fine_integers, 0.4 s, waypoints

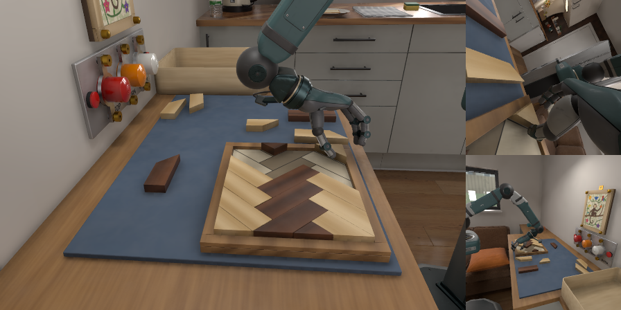R 387 -107 50, -28 37 -89, -96 -5 28, 48, tips 15 15 124, 24 78 125, 6 78 125. Base. Camera 773 446 382, -24 -85 -48, -96 28 -2
38658,-10663,4995,-21107,21134,7240,4788,1532,1506,12436,2412,7822,12540,600,7767,12530,0,0,0

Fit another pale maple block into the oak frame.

38774,-10658,6634,-21127,21127,7239,4714,1542,1560,12434,2410,7843,12541,596,7816,12528,0,0,1
